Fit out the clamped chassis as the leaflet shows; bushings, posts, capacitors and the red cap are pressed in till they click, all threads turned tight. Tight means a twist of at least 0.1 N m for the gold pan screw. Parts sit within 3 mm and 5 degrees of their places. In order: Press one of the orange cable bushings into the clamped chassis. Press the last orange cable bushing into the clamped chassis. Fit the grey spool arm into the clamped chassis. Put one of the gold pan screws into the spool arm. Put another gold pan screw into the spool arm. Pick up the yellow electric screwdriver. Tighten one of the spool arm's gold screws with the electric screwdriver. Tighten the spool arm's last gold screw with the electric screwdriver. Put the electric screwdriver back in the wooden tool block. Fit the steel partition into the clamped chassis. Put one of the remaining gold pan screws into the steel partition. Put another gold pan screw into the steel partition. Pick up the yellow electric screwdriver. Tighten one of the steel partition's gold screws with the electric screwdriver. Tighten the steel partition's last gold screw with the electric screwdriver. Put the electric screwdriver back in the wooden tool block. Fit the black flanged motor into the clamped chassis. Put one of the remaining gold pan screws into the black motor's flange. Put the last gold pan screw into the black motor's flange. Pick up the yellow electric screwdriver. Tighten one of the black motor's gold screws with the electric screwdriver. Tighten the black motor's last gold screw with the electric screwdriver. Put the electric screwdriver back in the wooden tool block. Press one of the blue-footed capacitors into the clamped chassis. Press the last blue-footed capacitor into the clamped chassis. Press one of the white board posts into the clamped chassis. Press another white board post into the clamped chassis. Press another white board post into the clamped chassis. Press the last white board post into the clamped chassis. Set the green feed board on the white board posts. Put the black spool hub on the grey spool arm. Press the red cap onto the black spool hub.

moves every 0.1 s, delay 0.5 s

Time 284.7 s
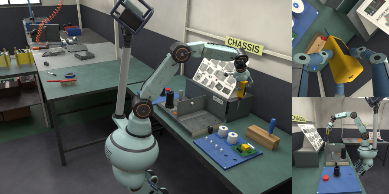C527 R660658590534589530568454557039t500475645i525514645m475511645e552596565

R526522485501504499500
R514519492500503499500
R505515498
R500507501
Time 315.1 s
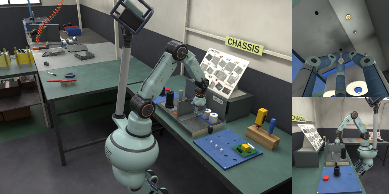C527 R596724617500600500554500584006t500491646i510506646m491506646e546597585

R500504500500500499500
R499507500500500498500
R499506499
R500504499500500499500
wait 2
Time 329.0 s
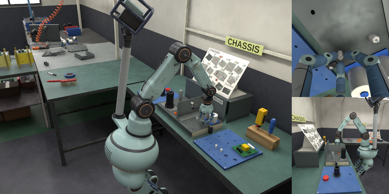C527 R605723598503600504553495585022t500482645i516510646m483510646e548596577

R508504452498501501500
R508506451498501501500
R508506451498501501500
R507509452
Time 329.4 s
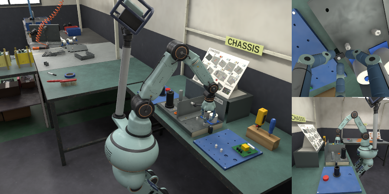C527 R607717586502600504553496585025t500480647i518510647m482510647e546593571

R506512454498500501500
R505517464
R504519476
R501518488
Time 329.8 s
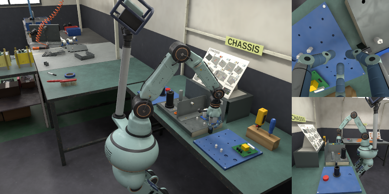C527 R611719564500600502554498584025t500480647i518510647m482510647e549594564

R500514497
hold
R500502501
hold
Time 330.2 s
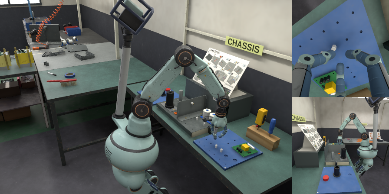C527 R613726548499600501554500584025t500480647i518510647m482510647e556598558

hold
R500503500
R500506499
R500508499
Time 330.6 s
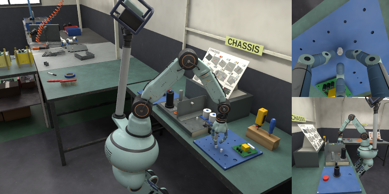C527 R613729547499600500554500584025t500480647i518510647m482510647e558600557

R500508500500501500500
R500507500
R500507499
R500507499
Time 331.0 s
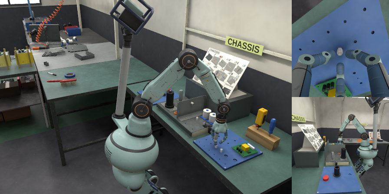C527 R613731547500600500554500584025t500480647i518510647m482510647e559601557

R500507500
R500506500
R500504500
R500502500
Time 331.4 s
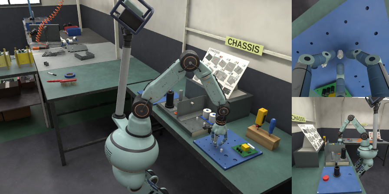C527 R613734547499600500555500584025t500480647i518510647m482510647e561603557

hold
Rt500505500i495497500m504498500
hold
Rt500505500i495497500m504497500
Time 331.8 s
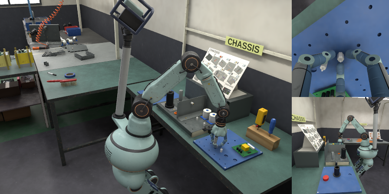C527 R613736547499600500555500584025t500480647i518510647m482510647e562604557

Rt500505500i495497500m504497500
Rt500505500i495497500m504497500
Rt500505500i495497500m505498500
Rt500501500i499499500m505498500
Rt500509495i488493493m511494494
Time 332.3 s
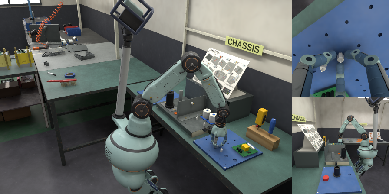C527 R613737547499600500555500584017t500484647i514508647m485509647e562604557

Rt500525484i469482474m529483476
Rt500531478i463479464m535480466
Ri464479465
Rt500529479m533481468
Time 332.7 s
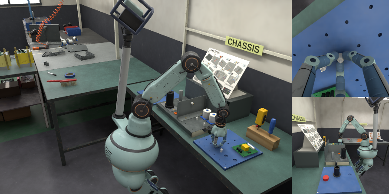C527 R613736547500600500555500584010t500488648i511507648m488507648e562604557

Ri465479466
Rt500528480
hold
R500499500
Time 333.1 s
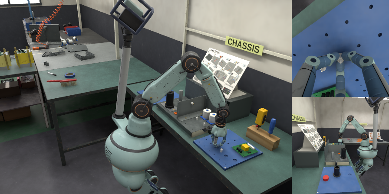C527 R613737547499600500555500584006t500490646i509506646m491506646e562604557

R500494500
R500487501
R496481506
R491477513
R483477525
R475480535
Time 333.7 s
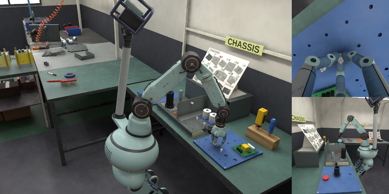C527 R613735547500600500555500584006t500490646i510506646m491506646e562603557

R470484542t500530478i463478463m535479466
R469487545t500533474i460477456m538477459
R469489545t500536470i457475450m540476453
R469490545t500537468i457475446m541476449
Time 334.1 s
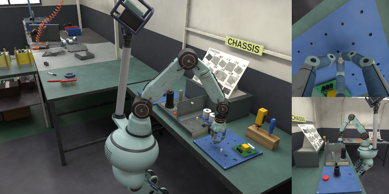C527 R611728551500600500555500584006t500490646i510506646m491506646e554597560

R469492545
R469494545
R470497546
R471501545
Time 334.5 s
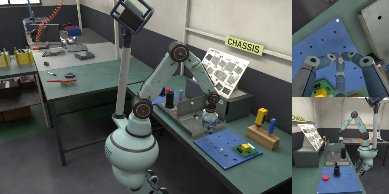C527 R596720572500600500555500584005t500490645i509506646m491506646e541590567

R474508539500499501500
R481513530
R490515517
R496513506
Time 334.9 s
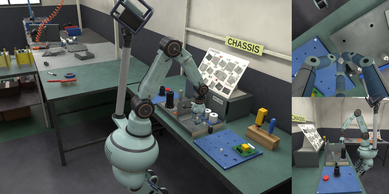C527 R583717592500600500555500584005t500491645i509506646m491506646e533586572

R499508501t501534472i458475450m540476453
Rt501530477i461477459m536478462
Rt501527482i465479466m533480469
hold
